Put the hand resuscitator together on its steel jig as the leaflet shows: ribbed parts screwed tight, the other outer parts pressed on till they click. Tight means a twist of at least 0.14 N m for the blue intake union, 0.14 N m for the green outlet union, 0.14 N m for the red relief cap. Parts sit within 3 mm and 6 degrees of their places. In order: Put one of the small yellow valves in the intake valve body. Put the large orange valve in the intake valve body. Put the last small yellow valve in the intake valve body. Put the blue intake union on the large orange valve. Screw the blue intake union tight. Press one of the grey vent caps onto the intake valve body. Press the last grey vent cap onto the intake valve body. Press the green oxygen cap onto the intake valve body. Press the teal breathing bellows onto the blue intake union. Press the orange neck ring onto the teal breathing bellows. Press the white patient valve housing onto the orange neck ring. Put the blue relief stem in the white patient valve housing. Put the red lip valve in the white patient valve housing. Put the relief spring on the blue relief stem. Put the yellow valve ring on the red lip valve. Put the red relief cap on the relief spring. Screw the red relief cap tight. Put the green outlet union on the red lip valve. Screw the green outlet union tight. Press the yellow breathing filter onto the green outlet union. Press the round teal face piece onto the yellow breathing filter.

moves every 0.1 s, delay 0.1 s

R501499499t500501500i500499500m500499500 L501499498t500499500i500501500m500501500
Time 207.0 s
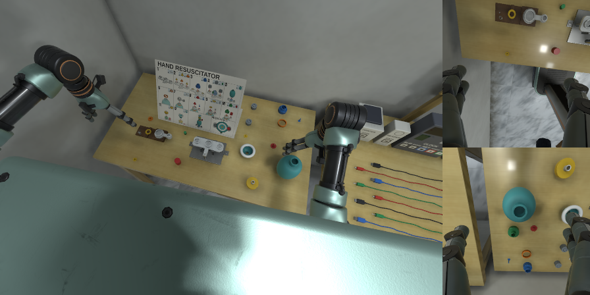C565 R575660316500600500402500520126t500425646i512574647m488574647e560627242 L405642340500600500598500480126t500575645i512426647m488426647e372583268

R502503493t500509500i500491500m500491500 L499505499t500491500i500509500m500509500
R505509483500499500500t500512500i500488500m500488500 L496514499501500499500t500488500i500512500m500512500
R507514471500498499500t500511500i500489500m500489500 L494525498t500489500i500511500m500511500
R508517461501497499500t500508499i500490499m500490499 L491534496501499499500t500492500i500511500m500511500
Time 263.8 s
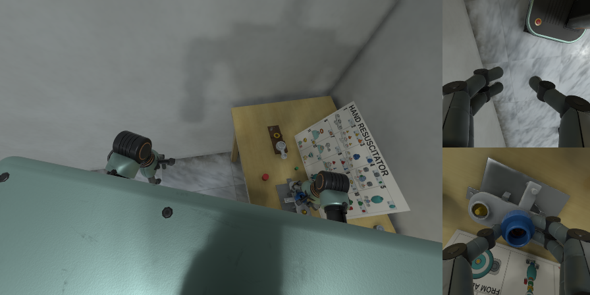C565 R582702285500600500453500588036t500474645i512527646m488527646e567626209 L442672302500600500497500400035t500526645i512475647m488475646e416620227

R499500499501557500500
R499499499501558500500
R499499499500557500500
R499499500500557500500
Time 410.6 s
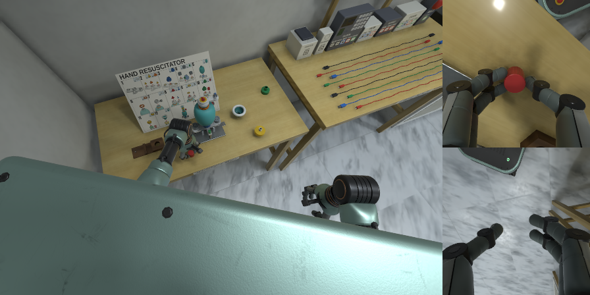C565 R577672274500600500479500598036t500473646i512525647m488526647e572620195 L462715340500600500440500420022t500520646i512481647m488481647e446626268

Lt500478491i500514495m500517494
L500497499
L500490500i500515494
L500480502
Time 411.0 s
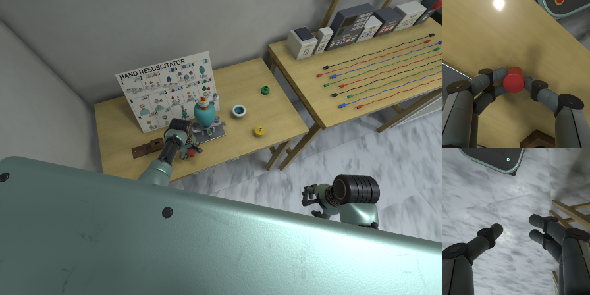C565 R577672274500600500479500598036t500473646i512525647m488526647e572620195 L462714340500600500440500420018t500517645i512481646m488483646e446626268

L500468504500498500500
L499459505500497500500
L497451507500494500500t500480491i500516494m500517494
L496450510499491500500t500477489i500519493m500519493
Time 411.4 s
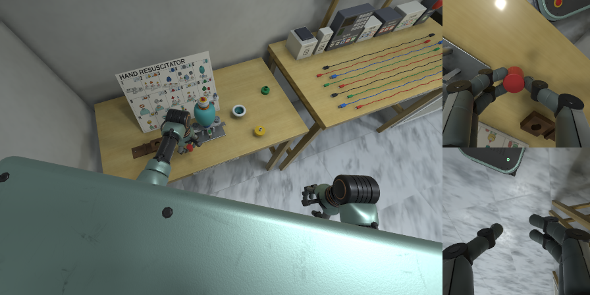C565 R577672274500600500479500598036t500473646i512525647m488526647e572620195 L461700342500600500442500418018t500517645i512481646m488483646e446627266

L495450515499487500500t500475487i500521492m500521492
L494454519499484499500t500474486i500522491m500522491
L494458520500482499500
L495462520500481500500
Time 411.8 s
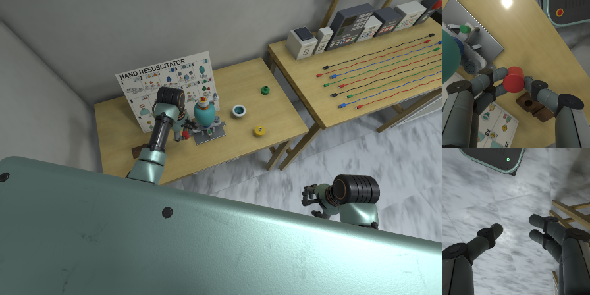C565 R577672274500600500479500598036t500473646i512525647m488526647e572620195 L459680349501600500460500408017t500516645i512481646m488483646e444626270

L498465519499481500500
L501466518499481499500
L504469518499482499500
L507472517500482500500
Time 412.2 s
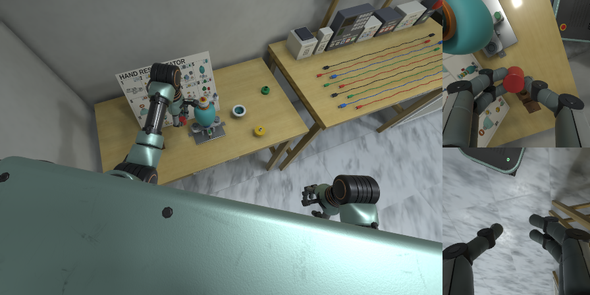C565 R577672274500600500479500598036t500473646i512525647m488526647e572620195 L459665357502600499487500401017t500516644i512481646m488483646e443623280

L510474517500481500500
L513475517499481500500
L516476517499482499500
L519477516500482499500
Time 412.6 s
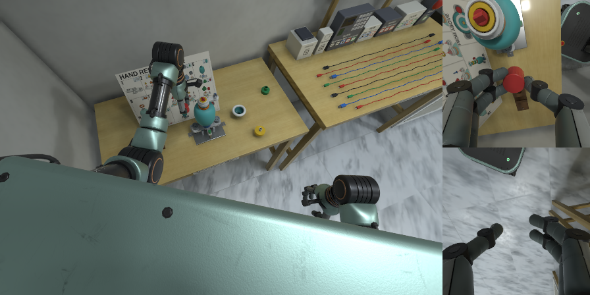C565 R577672274500600500479500598036t500473646i512525647m488526647e572620195 L464655365502600499514498401017t500516644i512481646m488483646e447618289

L521478516500481500500
L524478516500481500500
L528477516500481501500
L531478515500482501500
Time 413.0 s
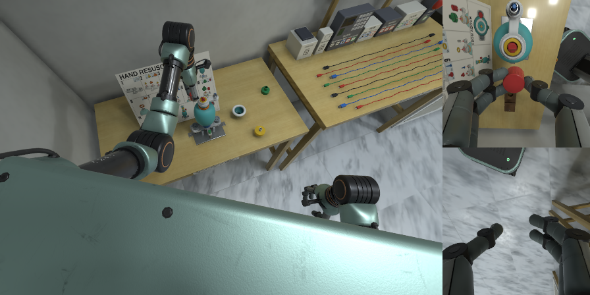C565 R577672274500600500479500598036t500473646i512525647m488526647e572620195 L473646372503600499541498409017t500516644i512481646m488483646e454612297

L533479514500482501500
L532482513501483501500
L528496509501486501500
L520510505501489501500
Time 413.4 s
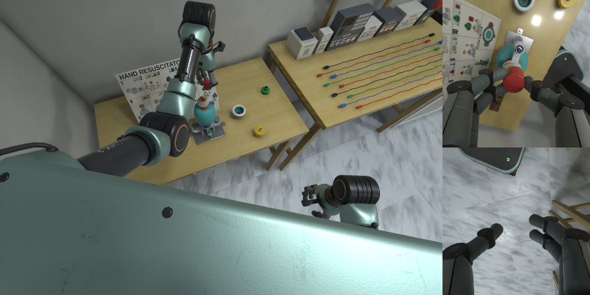C565 R577672274500600500479500598036t500473646i512525647m488526647e572620194 L487638378501600500563499422017t500516644i512481646m488483646e465602304

L510513502
L502508501
hold
hold
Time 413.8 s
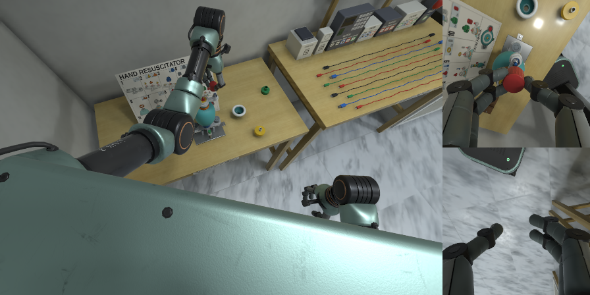C565 R577672274500600500479500598036t500473646i512525647m488526647e572620194 L491643380500600500568500427017t500516644i512481646m488483646e468600305

hold
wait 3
L499499498
hold
L499499498
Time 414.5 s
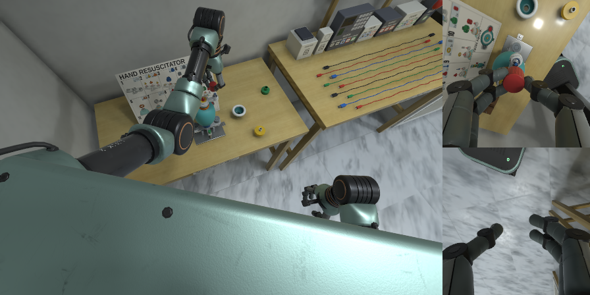C565 R577672274500600500479500598036t500473646i512525647m488526647e572620194 L491643380500600500568500427017t500516644i512481646m488483646e468601305

hold
hold
L501504501
L503509502
L504511502
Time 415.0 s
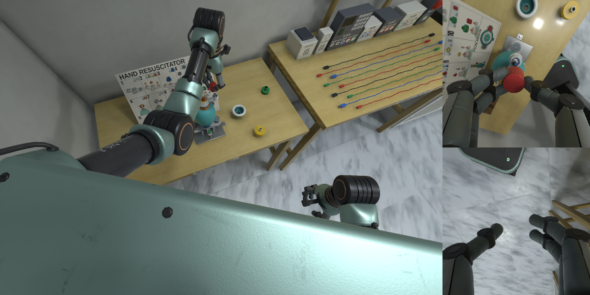C565 R577672274500600500479500598036t500473646i512525647m488526647e572620195 L491644380500600500568500427017t500516644i512481646m488483646e468601305

L503511501
L501511501
L500512500
L499510499
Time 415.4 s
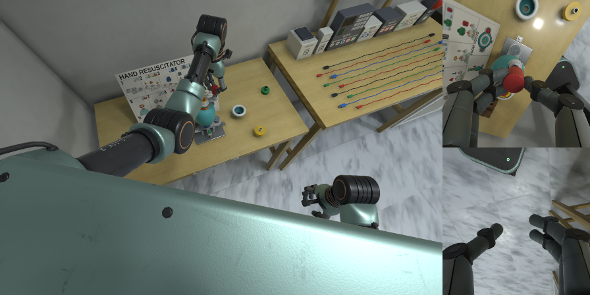C565 R577672274500600500479500598036t500473646i512525647m488526647e572620194 L493649381500600500568500427017t500516644i512481646m488483646e468600305

L499508499
L499507499
L499506499
L499504499
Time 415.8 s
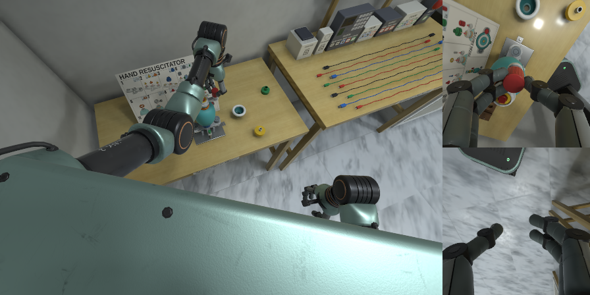C565 R577672274500600500479500598036t500473646i512525647m488526647e572620194 L493653381500600500568500427017t500516644i512481646m488483646e468600305

hold
hold
hold
L499499498500513500500
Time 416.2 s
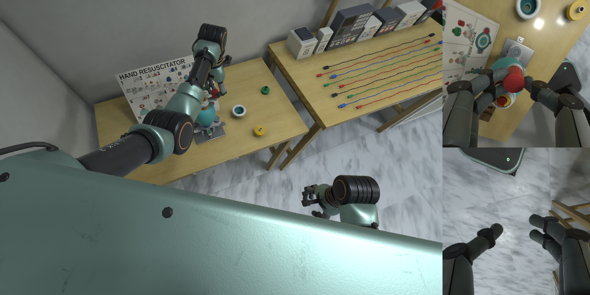C565 R577672274500600500479500598036t500473646i512525647m488526647e572620195 L493655381500600500568500427017t500516644i512481646m488483646e468601305

L499499498500528500500
L498499499499542500500
L498499499499552499500
L498499499500556499500
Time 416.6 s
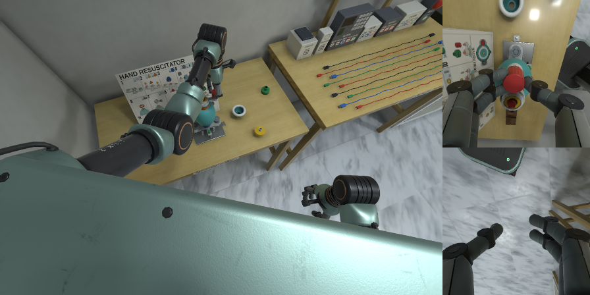C565 R577672274500600500479500598036t500473646i512525647m488526647e572620195 L492655381500600500529500404017t500516644i512481646m488483646e468601305

L498499499500557500500
L498499499500556500500
L498499500500556500500
L498499500500557500500
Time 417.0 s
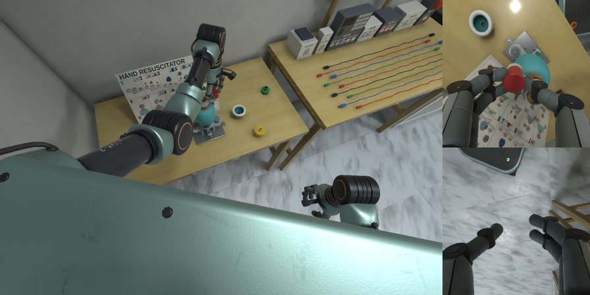C565 R577672274500600500479500598036t500473646i512525647m488526647e572620194 L492655381500600500449500414017t500516644i512481646m488483646e467601305

L498499500500557500500
L498499500499558500500
L499499501500556501500
L499499501500557500500
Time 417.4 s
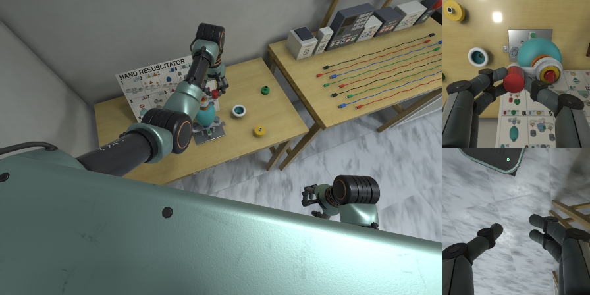C565 R577672274500600500479500598036t500473646i512525647m488526647e572620194 L491655381500600500402500480017t500516644i512481646m488483646e467600306

L500499500500558500500t500475487i500523490m500522490
L499499500500558500500
L500499500500557501500
L500499500500557501500
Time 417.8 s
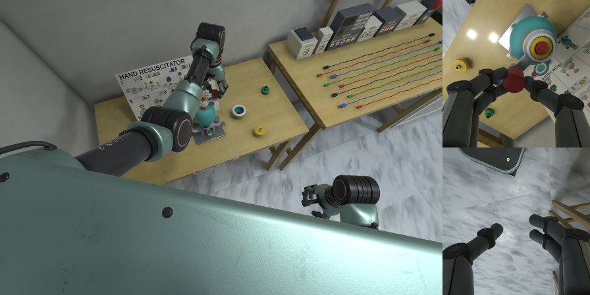C565 R577672274500600500479500598036t500473646i512525647m488526647e572620194 L492655382500600500419501559017t500516644i512482646m488484646e467600306

L501500499500557500500
L501499499501554500500
L500499499501550500500
L500499499501532500500
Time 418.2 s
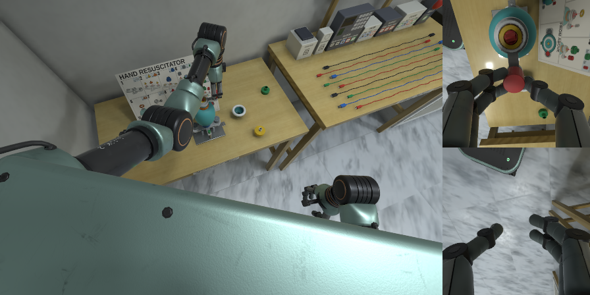C565 R577672274500600500479500598036t500473646i512525647m488526647e572620194 L492655382500600500487500599017t500516644i512482646m488484646e467599307

hold
L499499499500502500500
hold
hold
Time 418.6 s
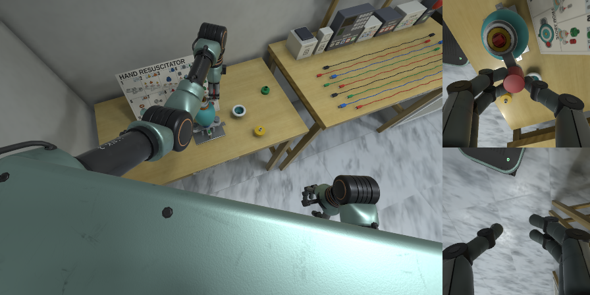C565 R577672274500600500479500598036t500473646i512525647m488526647e572620195 L492655382500600500506500600017t500516644i512482646m488484646e467599306

Lt500481491i500517493m500516493
L499498500500499499500t500493497i500506498m500506498
L499498500500492499500t500501500i500499500m500499500
L499498499501483500500t500502500i500498500m500498500
L499499499501466500500t500502500i500497500m500497500
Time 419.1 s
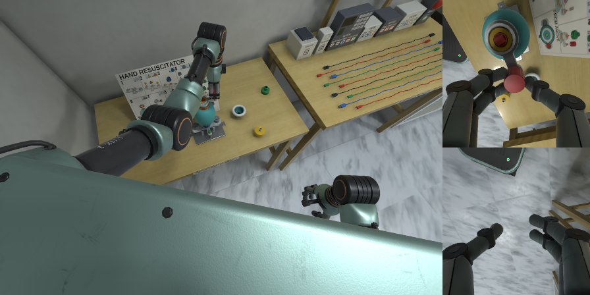C565 R577672274500600500479500598036t500473646i512525647m488526647e572620194 L492655382500600499498501600021t500519645i512480646m488482646e467599307

L498499498500452500500t500503500i500496500m500497500
L497499498500444500500t500505500i500495500m500495500
L498499498500444500500t500505500i500497500
L498500498500443500500
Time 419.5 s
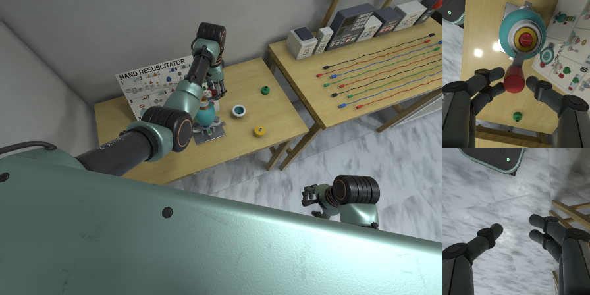C565 R577672274500600500479500598036t500473646i512525647m488526647e572620195 L492655382500600500435500576029t500523645i512476646m488478646e467600306

L498499498500443500500
L498499497500444500500
L499499497500442500500
L499499497500443500500
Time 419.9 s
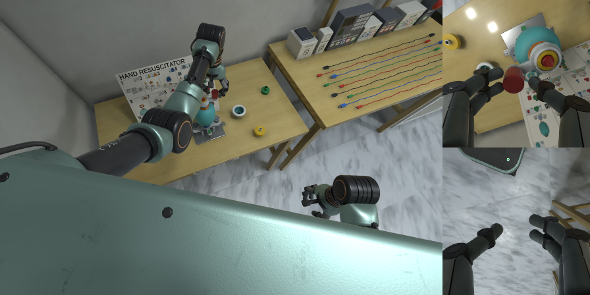C565 R577672274500600500479500598036t500473646i512525647m488526647e572620194 L491655381500600500400500503033t500525645i512475646m488476646e467600306

L500499498500443500500
L500499498500442500500
L500499498500443500500
L500499498500443499500
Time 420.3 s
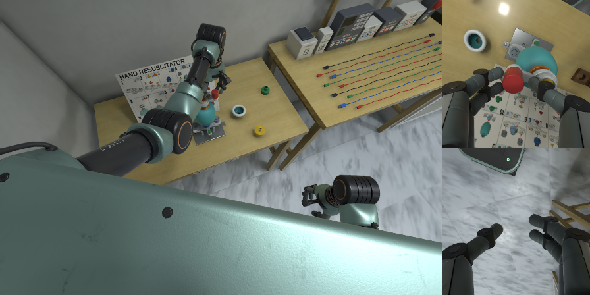C565 R577672274500600500479500598036t500473646i512525647m488526647e572620194 L492655381500600500431500427033t500525645i512475646m488476646e467600305

L501499498500444499500
L501499498500443500500
L501499499500442500500
L501499499500444500500
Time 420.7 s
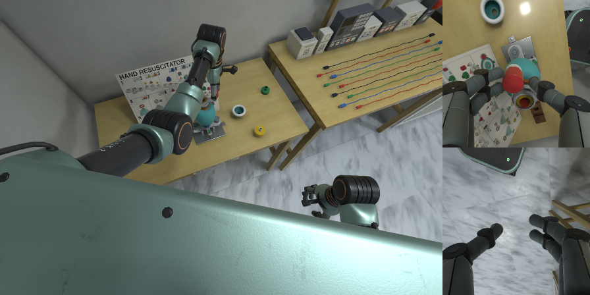C565 R577672274500600500479500598036t500473646i512525647m488526647e572620195 L492655381500600500507500400033t500525645i512475646m488476646e467601305

L501499499500443500500
L501499499500443500500
L500498500500444500500
L500498500500443500500
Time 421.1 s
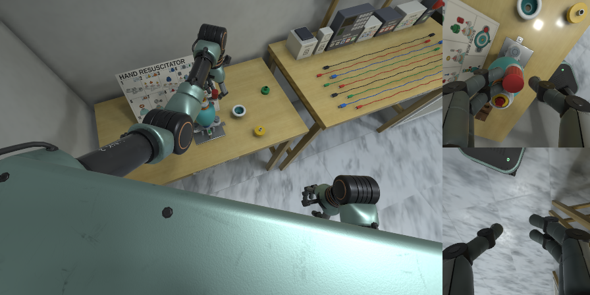C565 R577672274500600500479500598036t500473646i512525647m488526647e572620194 L493655381500600500578500438033t500525645i512475646m488476646e467600305

L500499501500446500500
L500500500500462500500
L499499499500479500500
L499499499500491500500
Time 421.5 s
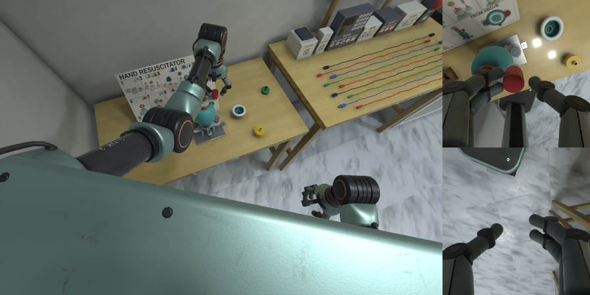C565 R577672274500600500479500598036t500473646i512525647m488526647e572620194 L493655381500600500600500498033t500525645i512475646m488476646e468600306

hold
L499499499
hold
Lt500497500i500503500m500504500
Lt500496500i500504500m500505500
hold
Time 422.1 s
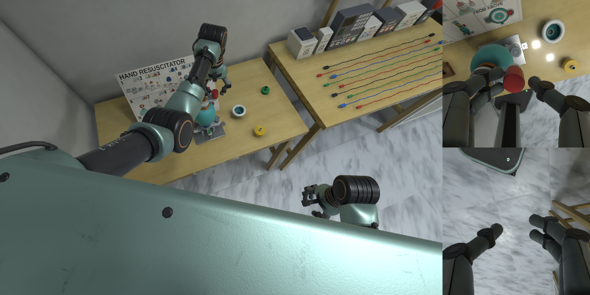C565 R577672274500600500479500598036t500473646i512525647m488526647e572620194 L493655381500600500600500502030t500524645i512476646m488477646e468600306

Lt500496500i500504500m500505500
Lt500496500i500504500m500505500
Lm500505500
Lt500501500i500499500m500501500
Lt500490497i500507498m500508497
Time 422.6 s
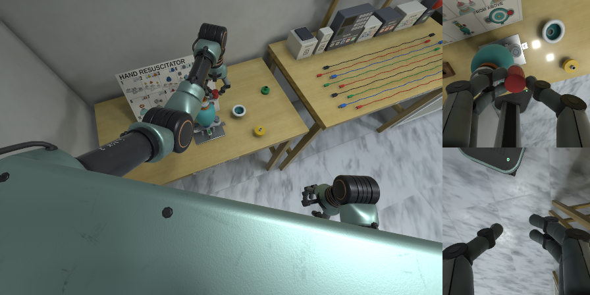C565 R577672274500600500479500598036t500473646i512525647m488526647e572620195 L493655381500600500600500502022t500520645i512480646m488482647e468600306

Lt500479491i500515494m500516493
Lt500472486i500522491m500522490
L499499499500502500500
L499498499500513500500i500522491m500522490
L499498498500527500500m500522491
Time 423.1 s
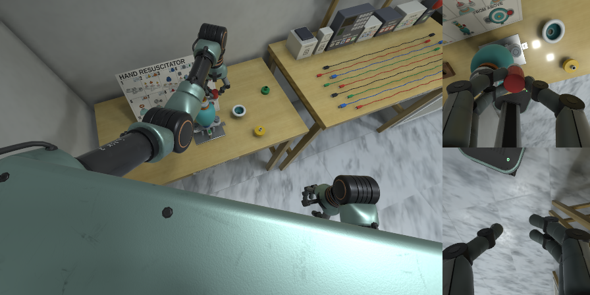C565 R577672274500600500479500598036t500473646i512525647m488526647e572620194 L493655381500600500600500501017t500517644i512481646m488484646e468600306

L499499498501542500500
L499499498501552500500
L499498498500555500500
L498499498500557500500
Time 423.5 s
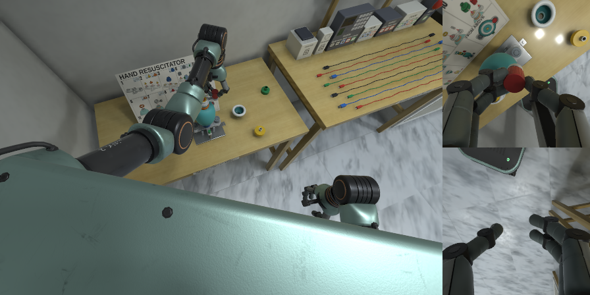C565 R577672274500600500479500598036t500473646i512525647m488526647e572620194 L493655381500600500586500449017t500517644i512482646m488484646e468600305

L498499498500557500500
L498498498500558500500
L498499499500558500500
L498499500500558500500
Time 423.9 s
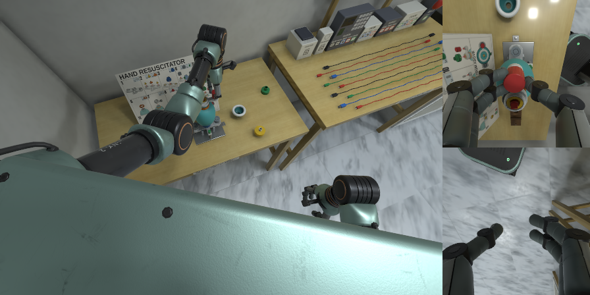C565 R577672274500600500479500598036t500473646i512525647m488526647e572620194 L492655380500600500521500402017t500517644i512482646m488484646e468601305

L498499500500558500500
L498499500500557500500
L498499500500557500500
L498499500500557500500
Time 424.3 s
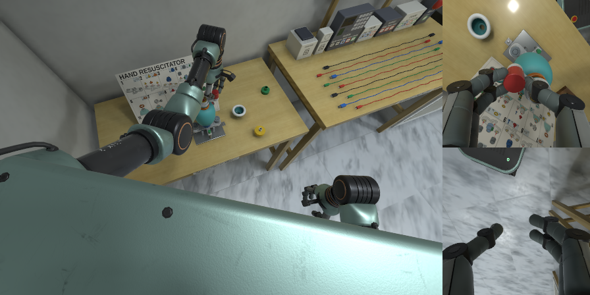C565 R577672274500600500479500598036t500473646i512525647m488526647e572620194 L492655381500600500441500419017t500517644i512482646m488484646e467601305

L498499500500557500500
L499499500500558500500
L499499500500557500500
L499499500500558500500
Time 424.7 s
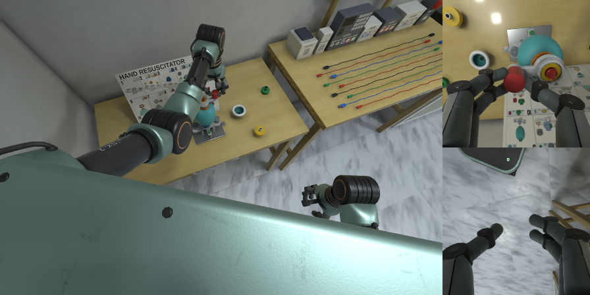C565 R577672274500600500479500598036t500473646i512525647m488526647e572620194 L492655381500600500401500488017t500517644i512482646m488484646e467600305

L499499500500557501500
L500499500500558501500
L500499500500558500500
L500499500500557500500
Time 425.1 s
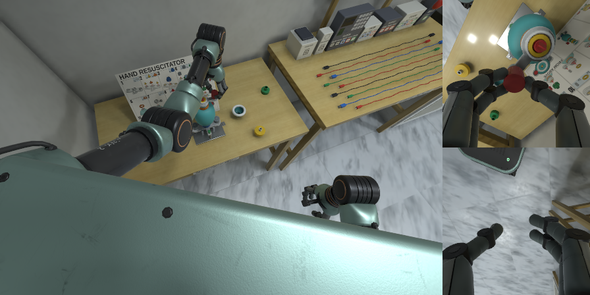C565 R577672274500600500479500598036t500473646i512525647m488526647e572620194 L492655382500600500425500566017t500517644i512482646m488484646e467600306

L501499499500556500500
L501499499500553500500
L500499499501532500500
L499499499501512500500
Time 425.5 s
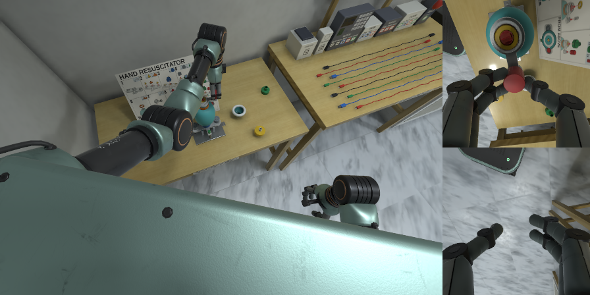C565 R577672274500600500479500598036t500473646i512525647m488526647e572620194 L492656382500600499496501600017t500517644i512482646m488484646e467599307

hold
hold
L499498499t500480491i500517494m500516494
L499498499500499500500t500493497i500506498m500506498
L499498499500492500500t500501500i500499500m500499500
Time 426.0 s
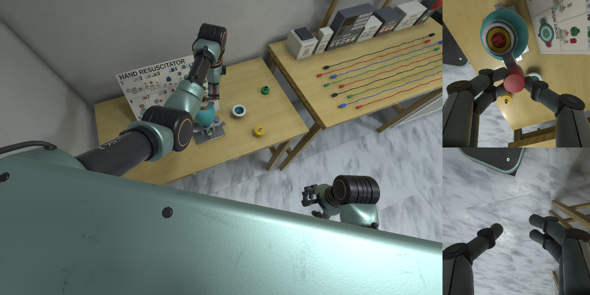C565 R577672274500600500479500598036t500473646i512525647m488526647e572620194 L492655382500600500507500600017t500517644i512482646m488484646e467599306

L499498499500483500500t500502500i500498500m500498500
L498498499500466500500t500502500i500497500m500497500
L498499499501451500500t500503500i500496500m500497500
L498499499501445500500t500505500i500495500m500494500
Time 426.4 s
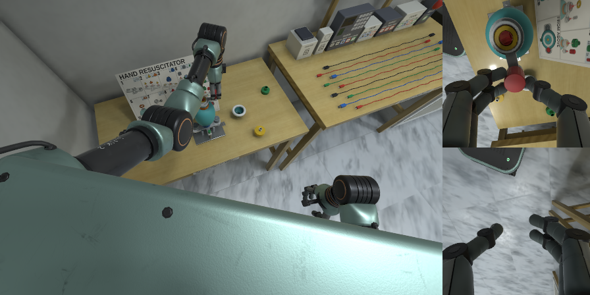C565 R577672274500600500479500598036t500473646i512525647m488526647e572620194 L492655382500600499480500598023t500520645i512479646m488481647e467599307

L498499498500444500500i500498501
L498500498500443500500t500503501
L498500498500443500500
L498500497500442499500i500500499
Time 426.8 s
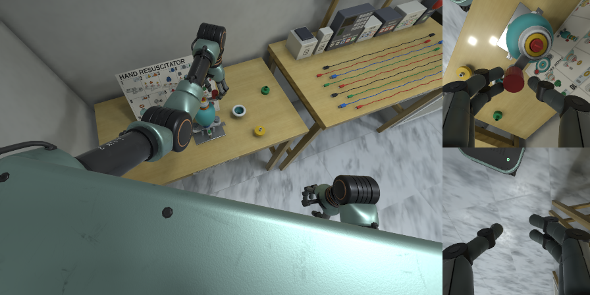C565 R577672274500600500479500598036t500473646i512525647m488526647e572620195 L492655382500600500415500553032t500525645i512476647m488476647e467600306

L499499497500442499500i500499500
L499499497500442500500i500499500
L500498498500442500500
L500499498500443500500
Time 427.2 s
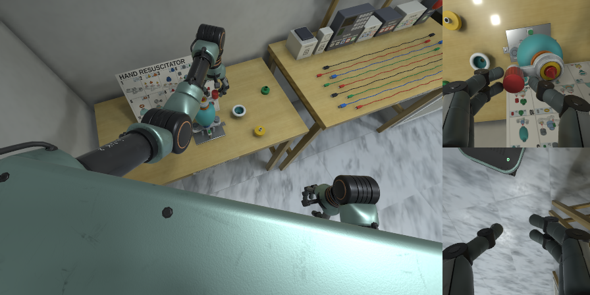C565 R577672274500600500479500598036t500473646i512525647m488526647e572620194 L491655381500600500404500473033t500525646i512475647m488475647e467600305

L500499497500443500500
L500499497500444500500
L501499498500442500500
L501499499500443500500
